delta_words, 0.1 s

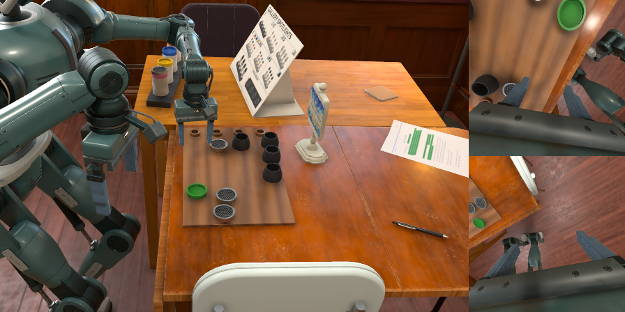R -172 518 628, 1 100 0, -20 0 -98, 110. L -71 739 1110, 0 100 0, -97 0 -22, 67. Base. Camera 838, 3 58 81, 100 -5 0

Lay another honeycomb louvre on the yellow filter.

R right 0 L right 20 down 9 near 51 tipaway 0 B500500500
